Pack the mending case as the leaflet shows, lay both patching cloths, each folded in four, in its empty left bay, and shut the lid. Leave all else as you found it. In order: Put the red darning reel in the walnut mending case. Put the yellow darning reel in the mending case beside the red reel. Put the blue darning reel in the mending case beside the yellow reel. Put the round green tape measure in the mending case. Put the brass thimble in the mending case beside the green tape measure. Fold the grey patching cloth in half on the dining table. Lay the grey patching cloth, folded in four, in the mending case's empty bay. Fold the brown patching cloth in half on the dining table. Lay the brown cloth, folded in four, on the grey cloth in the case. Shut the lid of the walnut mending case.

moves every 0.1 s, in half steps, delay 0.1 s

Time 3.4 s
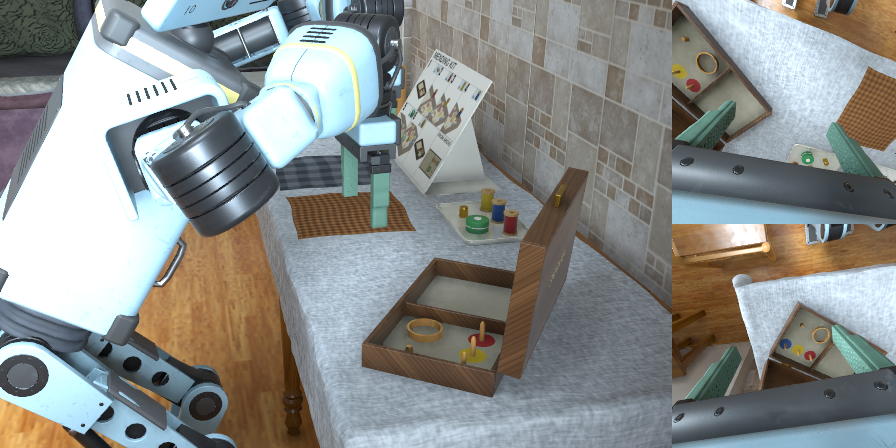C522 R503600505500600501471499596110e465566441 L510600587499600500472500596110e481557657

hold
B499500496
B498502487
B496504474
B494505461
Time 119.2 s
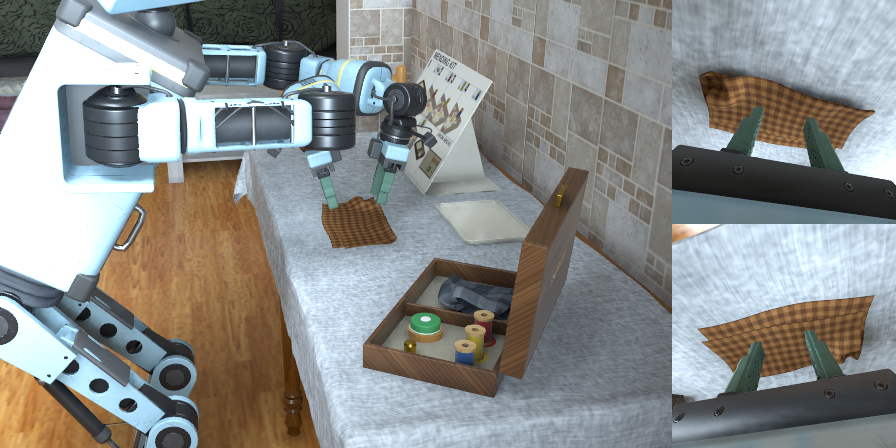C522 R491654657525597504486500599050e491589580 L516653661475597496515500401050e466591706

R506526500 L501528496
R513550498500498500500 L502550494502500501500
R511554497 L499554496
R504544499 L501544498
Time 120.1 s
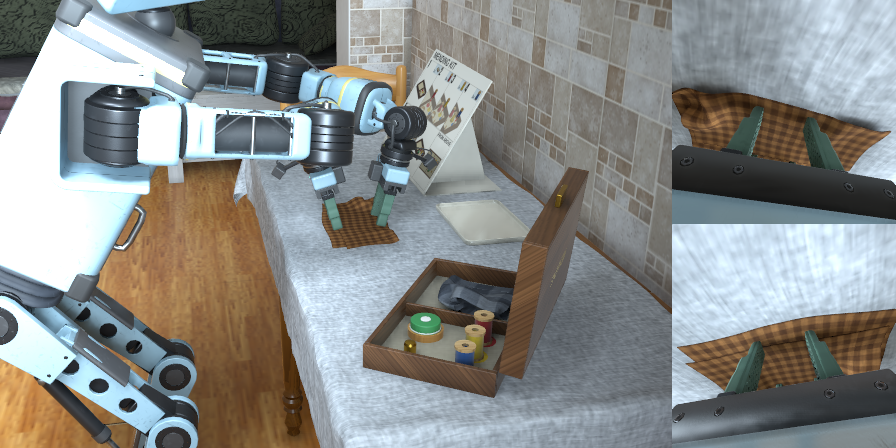C522 R493665657525597504485500599050e490596580 L516665660474597497515500401050e467597703

hold
R500502500 L500502500
R500504500 L498504499
R502506501
L498506501
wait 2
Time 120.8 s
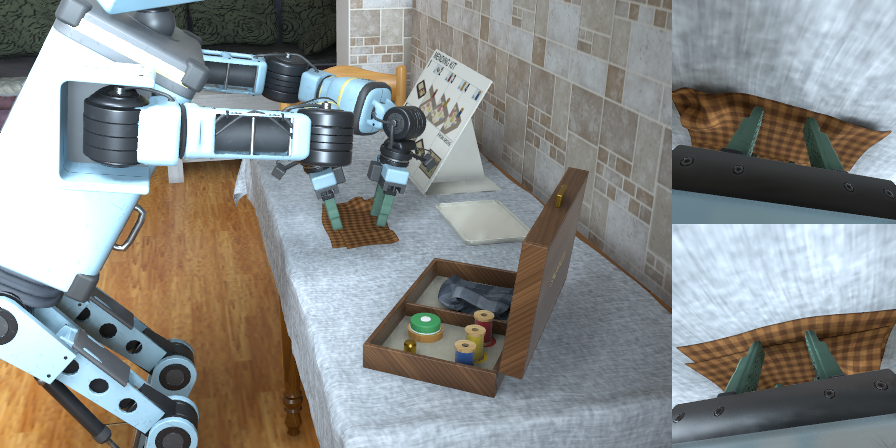C522 R493665657525597504485500599050e490596580 L516665660475597496515500401050e466597703

R502506499498502499490 L498506499500502500490
R504506499498502499490 L496506499500502500490
R504506499500500500490 L496506501499500502490
R502506499500500500490 L498506501499500502490
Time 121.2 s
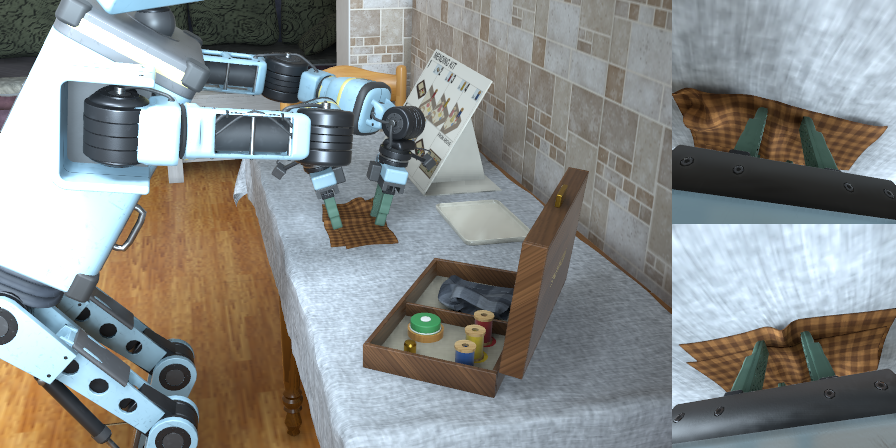C522 R493665657525597504485500599039e490596580 L515665659475597496514500401040e466597703

R502506499498500499490 L499506502501500502490
R502506501498500499490 L500506500502500501490
R502506499500500500490 L498506499500500500490
R501506498500500500490 L498506499500500500490
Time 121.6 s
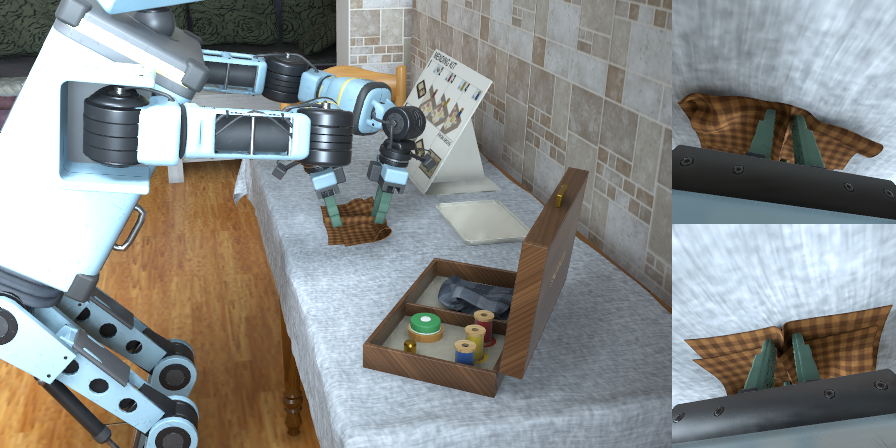C522 R493665657526597504485500599015e490596580 L515665660475597497514500401020e466597703

R501506498500502500493 L500506500499500502490
R501506498500500500494 L500504500499502502494
R501506498498500501500 L500504500500500500495
L500506500500500500500
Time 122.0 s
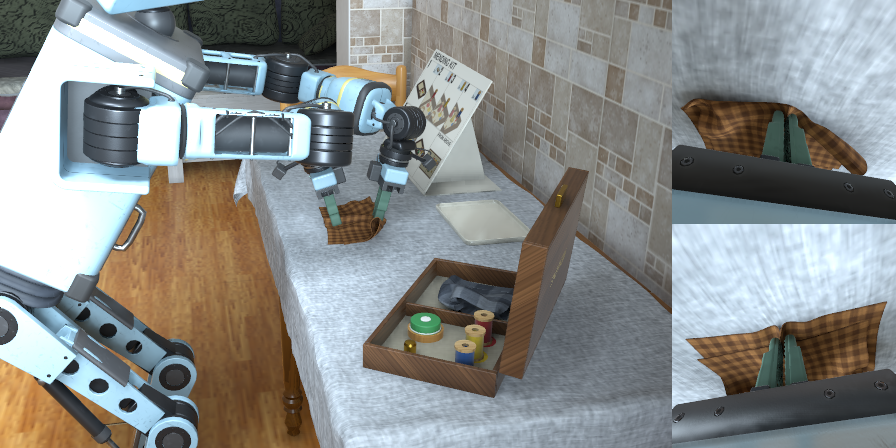C522 R494665657526596504485500599005e490596580 L515665660474597497514500401003e466597703

hold
R501506498500500500500
hold
hold
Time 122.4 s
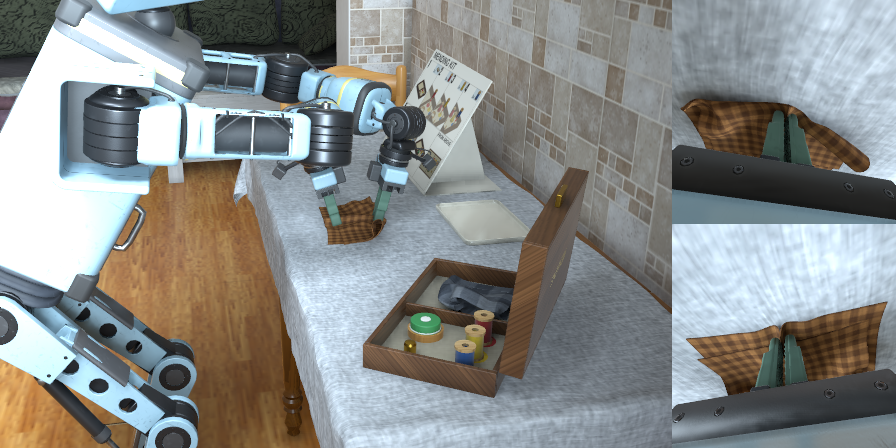C522 R494665657526596504485500599005e490596580 L515665660474597496514500401003e466597703

R501478498 L498478499
R502450499 L498450499
R502428501e506458493 L498426499
R500420500e505452497 L498418499
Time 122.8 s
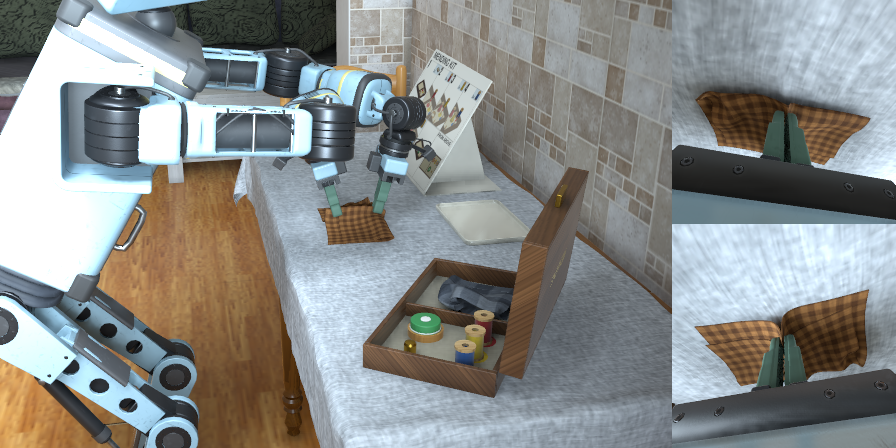C522 R494658657526597503486500599004e491594579 L515658660474597496514500401003e466595704

R501416502e504452495 L498416499
R501418502499500502500e502456499 L498420499
R502416501e501452496 L501416498500500500495
R500420500 L499420498
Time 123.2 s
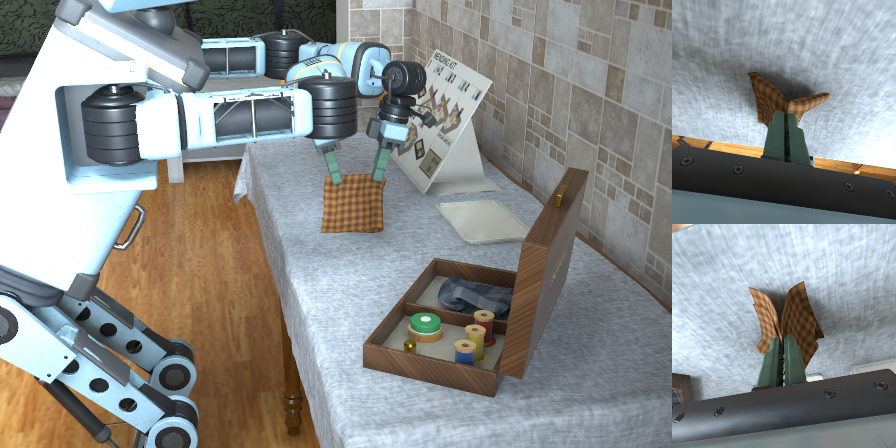C522 R494640657525597503485500599004e491583579 L515640660474597497514500401002e466585706

R502432501 L501430498
R500454500 L500454500
R502474501 L500474500
R499492502 L500492500
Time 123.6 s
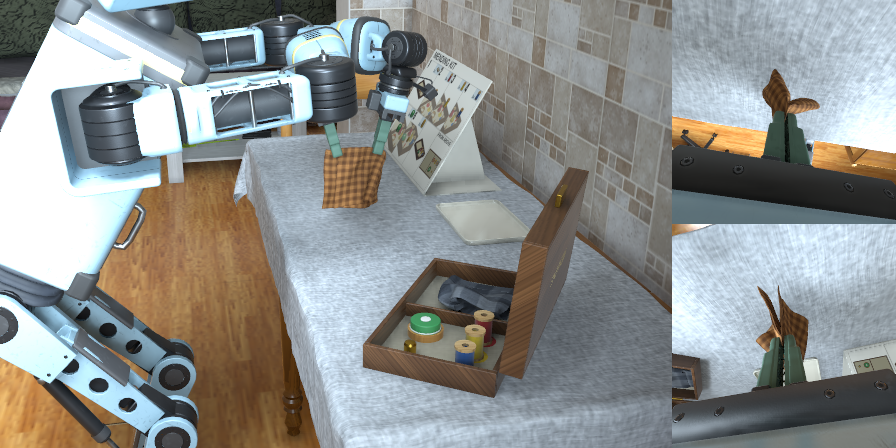C522 R494627657525597503485501599004e491576578 L515627659475597497514500401002e466578706

hold
R500500500
hold
hold
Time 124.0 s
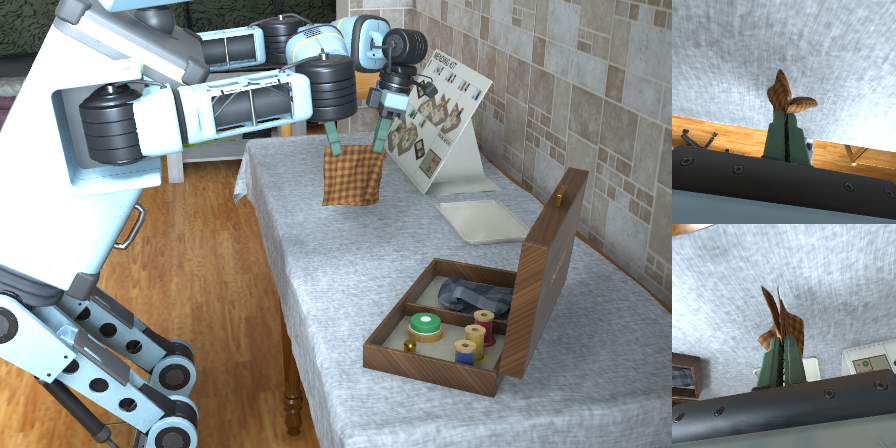C522 R494627657525597503486501599004e491575579 L515626660474597497514500401002e466577706

hold
hold
hold
hold
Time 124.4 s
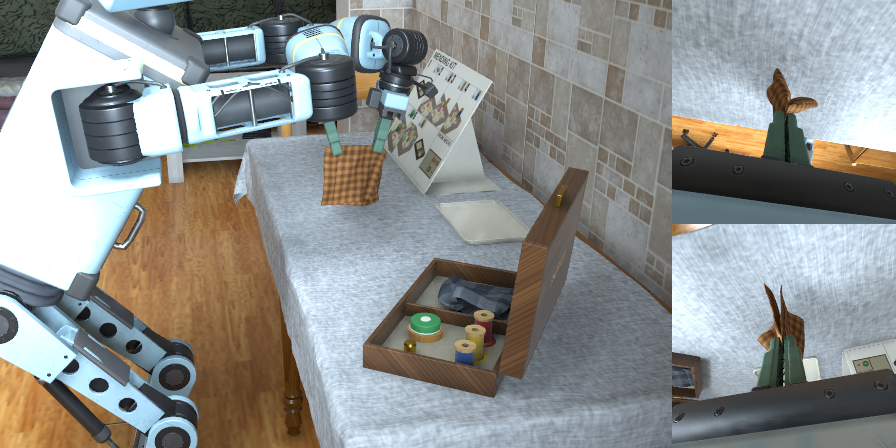C522 R494627657525597503485501599004e491575579 L515626659474597497514500401002e466577706

hold
hold
hold
hold
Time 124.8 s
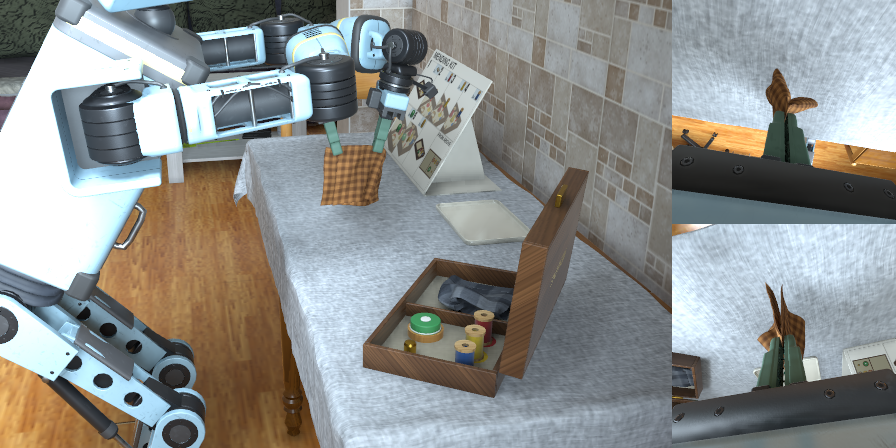C522 R494627657525597503486501599004e491575579 L515626659474597497514500401002e466577706

hold
hold
B500499498
B503494491
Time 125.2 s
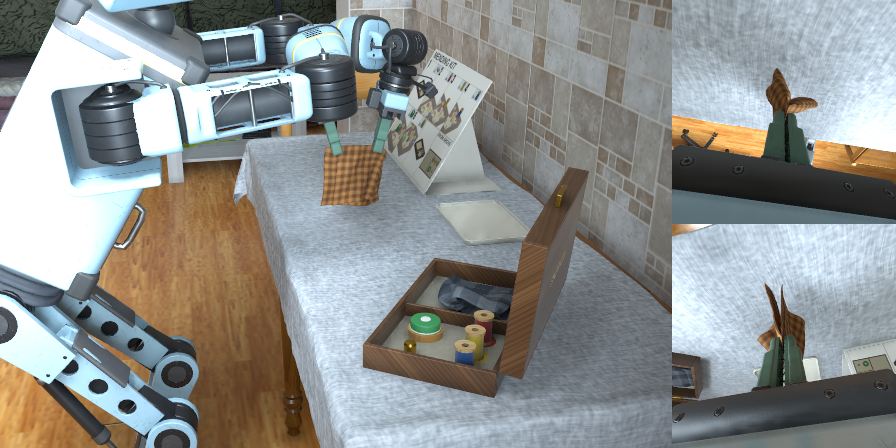C522 R494627657525597503486501599004e491575579 L515626659474597497514500401002e466577706

B507487479
B510479466
B512472457
B514469452
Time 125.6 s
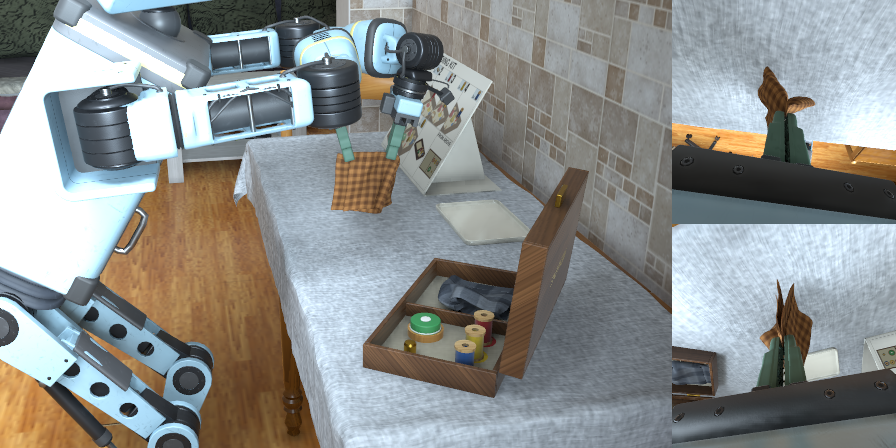C522 R502627643525597501493501600004e493575568 L523627644474597498506500400002e475577696

B514469451
B513471454
B511475461
B508482472
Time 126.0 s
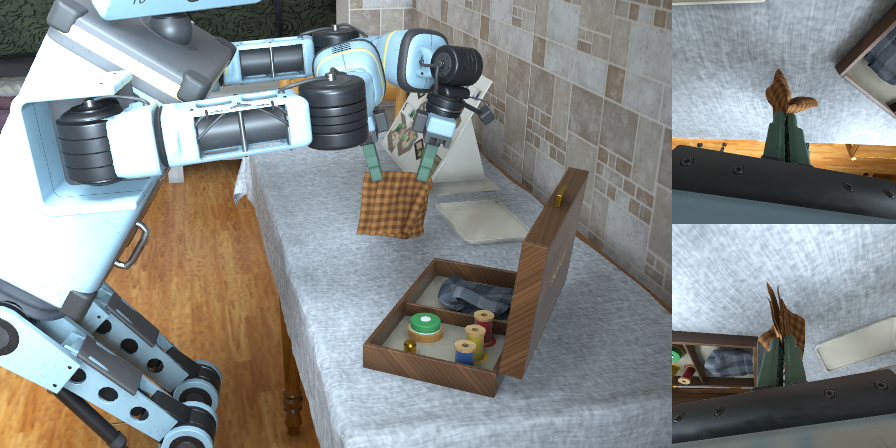C522 R514627613525597498507500600004e494575540 L535627611474597503492501400002e495577670

B504491485
hold
hold
hold
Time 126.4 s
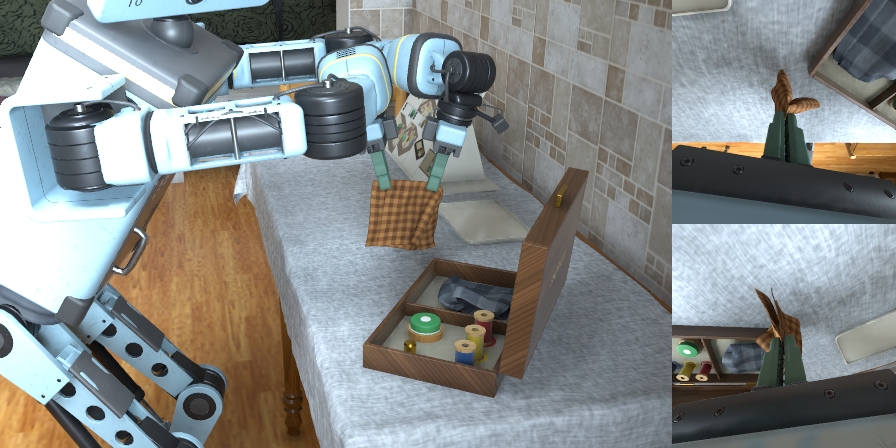C522 R516627604525597497511500599004e493575529 L537626601475597504488501401002e502577659

hold
hold
hold
hold
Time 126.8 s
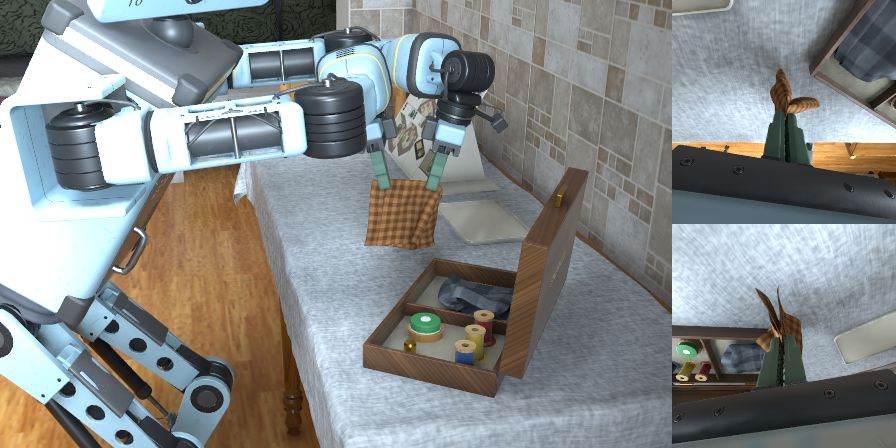C522 R516627605525597497511501599004e493575530 L537626602474597503488500401002e502577659

hold
hold
hold
hold
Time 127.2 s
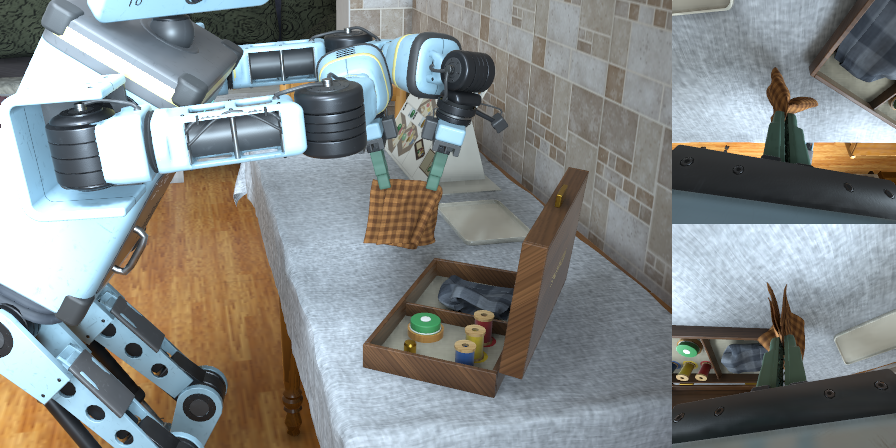C522 R516627605525597497511501599004e493575530 L537626602474597503488500401002e502577659

hold
hold
hold
hold
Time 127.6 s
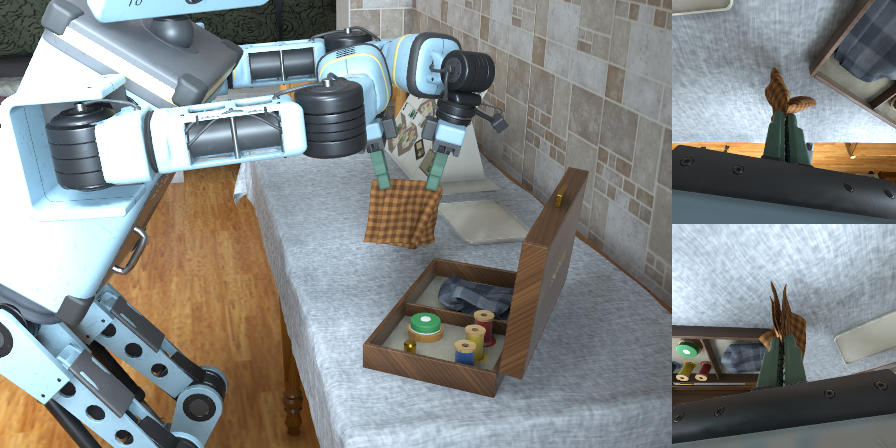C522 R516627605525597497511501599004e493575530 L537626602474597503488500401002e502577659

R512500481497488497500 L514498489496488499500
R526500460495476496500 L529496479492476498500
R536498448493470496500 L536496471491470495500
R537498444491468495500 L538496470492466493500
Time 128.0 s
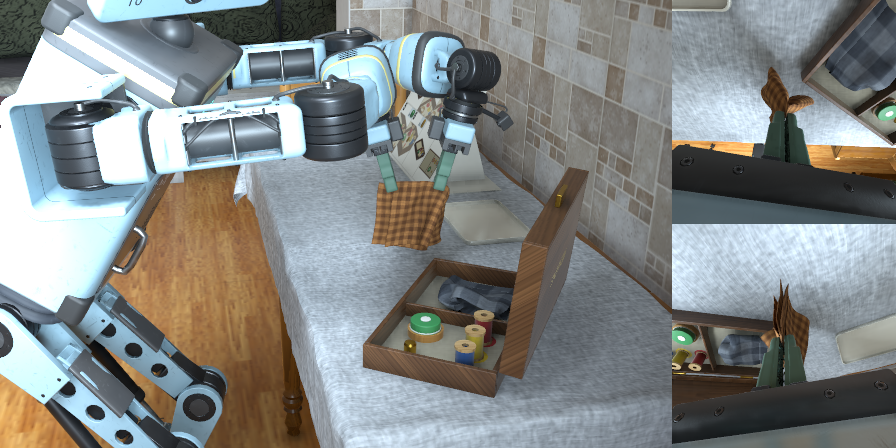C522 R520627599528596497500503600004e493575525 L541626599475597497500497400002e502578657

R540498443491466495500 L538496470492464493500
R542498443491466495500 L538496470491464495500
R542498442491466495500 L539496468489466495500
R542498442491464495500e494492450 L537496467490466493500
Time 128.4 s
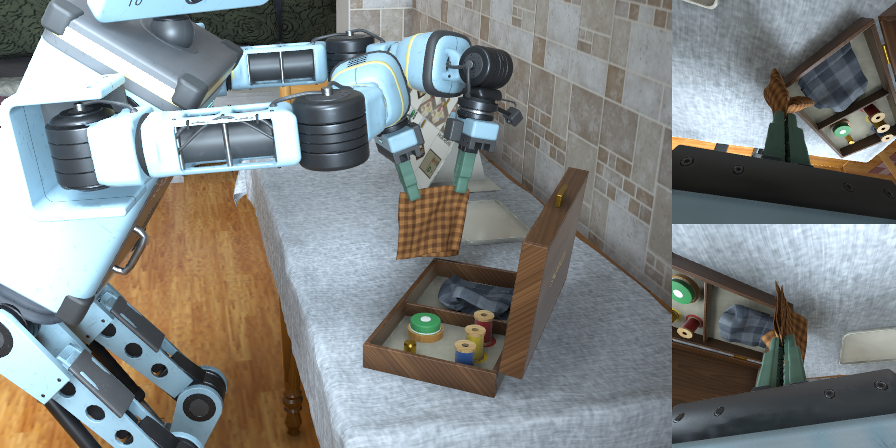C522 R529626587532595498474510596004e493575514 L549625592481597485526490404002e502578653

R544498444491464495500e493490454 L534496468492466493500
R543498446491466495500 L534496468492466493500
R545498445489466495500 L534498468489464495500
R547496445490466493500 L533496466489464495500
